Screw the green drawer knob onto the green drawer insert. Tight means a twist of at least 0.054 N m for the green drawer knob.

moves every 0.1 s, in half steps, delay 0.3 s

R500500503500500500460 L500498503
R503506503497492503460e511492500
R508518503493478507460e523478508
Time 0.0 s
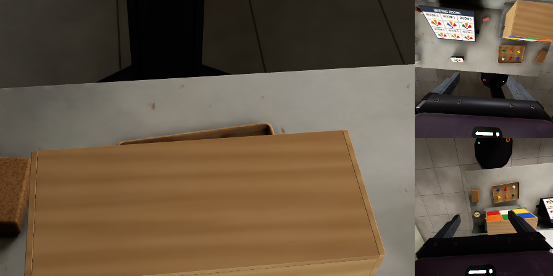C553 R459573378500600500599500512110e403500426 L564570383500600500401500488110e590498453

R517532503485460513500e534470511 L499500504
R524546501479444518460e538478501
R528552500477436520460e538490490
R531554497477434520470e535504479
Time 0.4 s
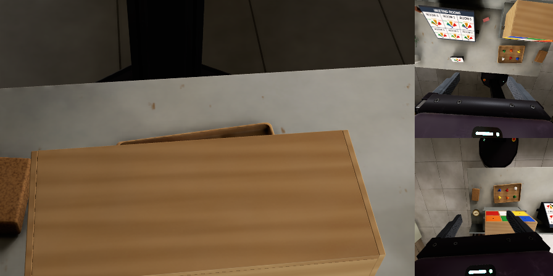C553 R461578377495600494596507528089e406496428 L564570383500600500401500488110e590498453

R528554494476434521500
R530554493476434521500
R532554493476434521500
R532554493476434521500
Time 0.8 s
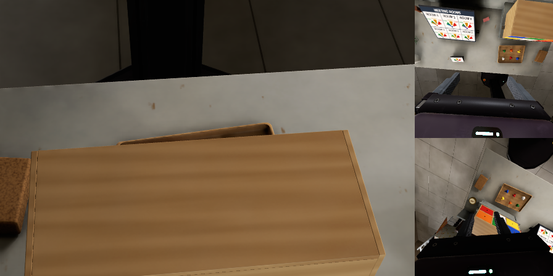C553 R468590376487595472568529567044e414495425 L564570383500600500401500488110e590498453

R532552493477434520500e528528469
R532552493477432520500e527534467
R532554493476434521500e525536466
R534554491476434521500e505556458
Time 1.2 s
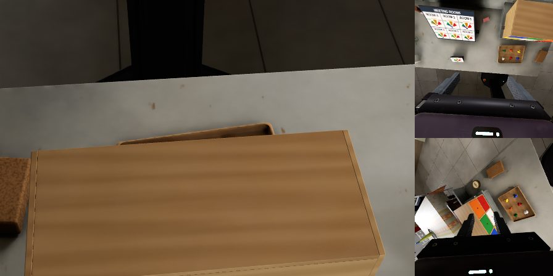C553 R476602374492586450522550584044e422498420 L564570383500600500401500488110e590498453

R535554493477434520500e480576455
R535554493477434520500e456590456
R534554494476432521500e448588468
R531554494476434521500
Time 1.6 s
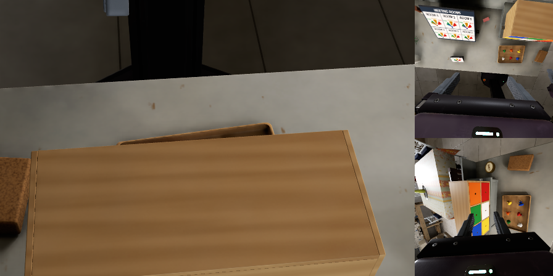C553 R484614372508576436471563572044e424510412 L564570383500600500401500488110e590498453

R533554496477436520500
R534550497477436520500
R533548498479440518500e501526490
R531546497480442517500e474558489
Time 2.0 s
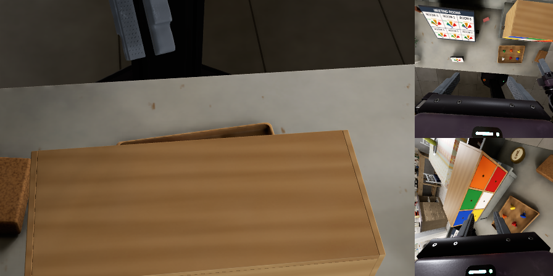C553 R492627371530568433432565536044e418522407 L564570383500600500401500488110e590498453

R527548496480442517500e465572490
R525550497479438518500e470570493
R528554500479434518500e490564493
R533558501477432520500e499560493
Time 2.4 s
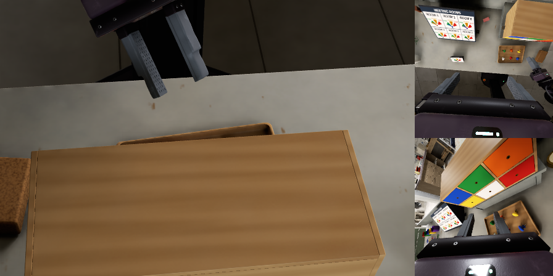C553 R499638370548564440417555492044e415532405 L564570383500600500401500488110e590498453

R534560503476430521500e497568494
R530560504477432520500e497570500 Le494502494
R525560503477432520500e504566501
R523560503477432520500e516562501
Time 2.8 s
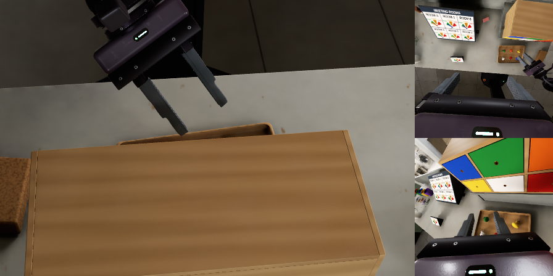C553 R506651370564565458426536443044e414546403 L564570383500600500401500488110e590498453

R521560504479434521500e528558500
R520552506480442520500e534548500
R517544506482452516500e537538500
R510534504486464511500e533530501
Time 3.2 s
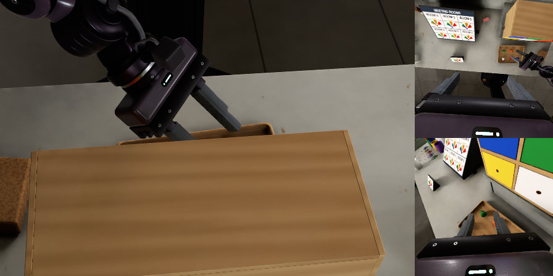C553 R512665370569570482461514409044e417559404 L564570383500600500401500488110e590498453

R506524503492474509500e527524501
R503514503494482506500e518516501
R501508504496490504500e513512501
R500504503497496503500e506512503
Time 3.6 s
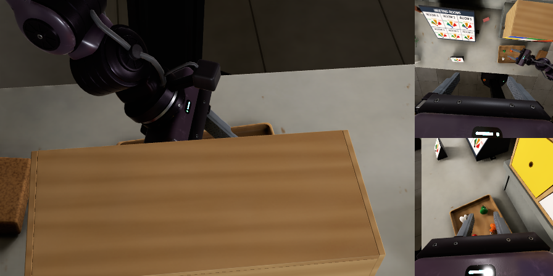C553 R515673371565575494489502401044e423566404 L564570383500600500401500488110e590498453

R499500501e500512503
R496498501500500500500
hold
hold
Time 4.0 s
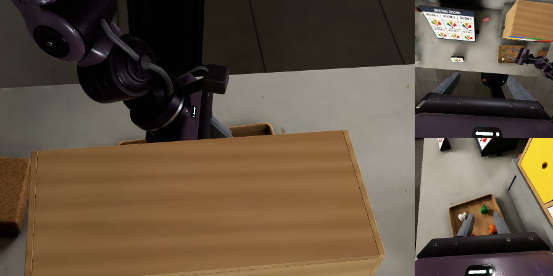C553 R516674371564577496494500400044e424568404 L564570383500600500401500488110e590498453

hold
hold
hold
R499498504
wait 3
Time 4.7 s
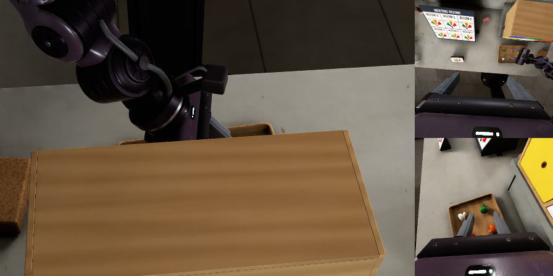C553 R516674371564577496494500400044e424568404 L564570383500600500401500488110e590498453

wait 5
R508512500
R520526497
R525532497
R523528497
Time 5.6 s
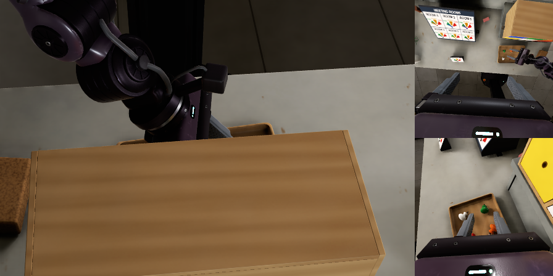C553 R516675371564577496494500400044e425569404 L564570383500600500401500488110e590498453

R520524500
R513518501
R507510501
R504506501
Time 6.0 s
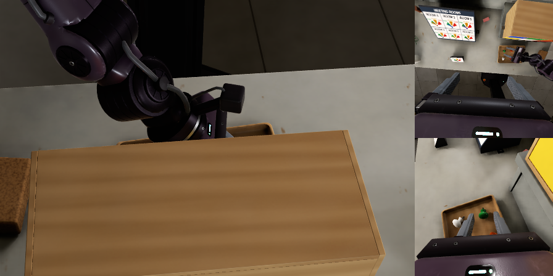C553 R522682370564577496494500400044e432575406 L564570383500600500401500488110e590498453

hold
hold
R499498501500500500460
R499498501500500500460
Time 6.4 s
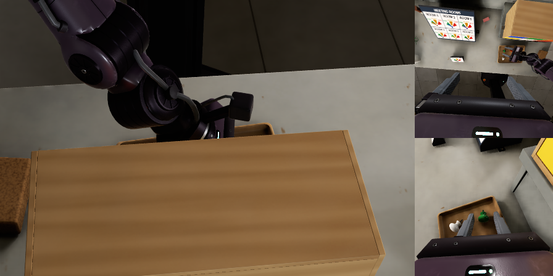C553 R523684370564577496494500400044e434577406 L564570383500600500401500488110e590498453

R497498503500500500460
hold
R497498503500500500463
R499498501
R499496501
R499484501
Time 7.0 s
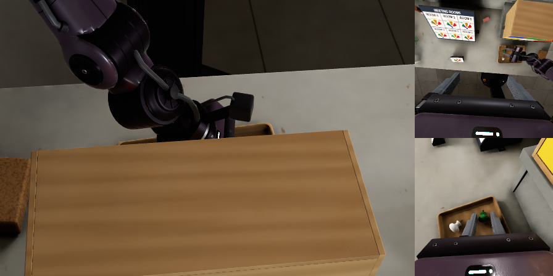C553 R523684370564577496494500400024e434577406 L564570383500600500401500488110e590498453

R499470501
R497450503
R497440503
R499458501
